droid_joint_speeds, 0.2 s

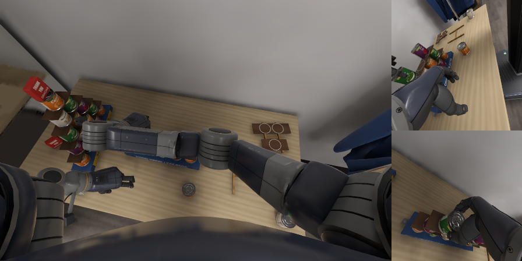R joints -45 53 -52 51 3 -99 102, 393 217 210, 0 0 -100, 93 -37 0, 50, tips 15 14 125, 24 78 125, 6 78 125, -10 43 56, -22 42 51. L joints 107 76 -146 103 113 -33 -101, 203 291 116, 0 0 -100, -31 95 0, 68, tips 15 -5 125, 24 -88 125, 6 -88 125, -10 -40 66, -21 -39 59. Torso joints 691. Base. Head 0 63. Camera 95 3 812, 45 0 -89, 0 -100 0

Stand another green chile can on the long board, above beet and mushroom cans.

[-0.01, -0.01, 0.00, -0.02, 0.00, 0.03, 0.01, 0.64, 0.000, 0.000, 0.000, 0.000, 0.000, 0.000, 0.000, 0.000, 0.000, 0.000, 0.000, 0.000, 0.000, 0.000, 0.000, 0.00, 0.00, 0.00, 0.00, 0.00, 0.00, 0.00, 0.29, 0.000, 0.000, 0.000, 0.000, 0.000, 0.000, 0.000, 0.000, 0.000, 0.000, 0.000, 0.000, 0.000, 0.000, 0.000, 0.000, 0.000, 0.000, 0.00, 0.00, 0.00]
